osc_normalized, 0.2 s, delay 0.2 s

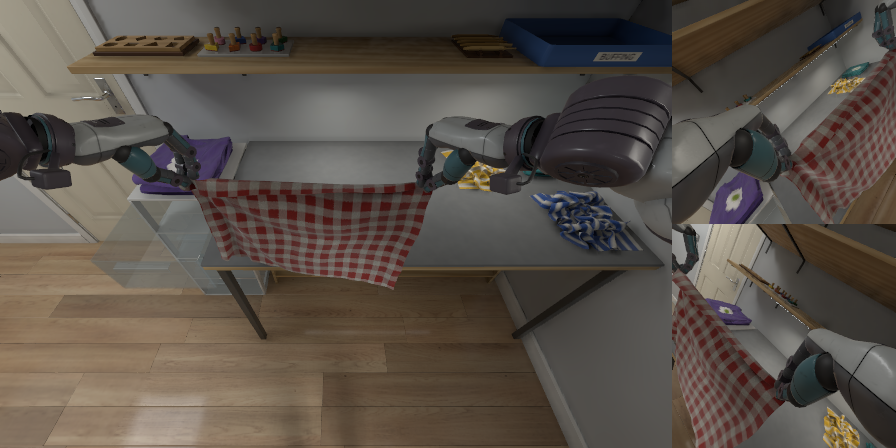R 554 -172 1173, 26 13 -96, 86 41 29, 0, tips 21 49 154, 30 60 154, 11 62 155. L 557 290 1174, 25 -14 -96, -86 42 -29, 0, tips 25 -57 152, 30 -75 153, 6 -65 154. Base. Head 0 49. Camera 162 0 1494, 66 0 -75, 0 -100 0

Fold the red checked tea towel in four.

[-0.003, 0.005, -0.103, 0.000, 0.000, 0.000, 1.00, 0.000, 0.000, 0.000, 0.000, 0.000, 0.000, 0.000, 0.000, 0.000, -0.012, -0.001, -0.105, 0.000, 0.000, 0.000, 1.00, 0.000, 0.000, 0.000, 0.000, 0.000, 0.000, 0.000, 0.000, 0.000, 0.000, 0.000, 0.000, 0.000, 0.000]
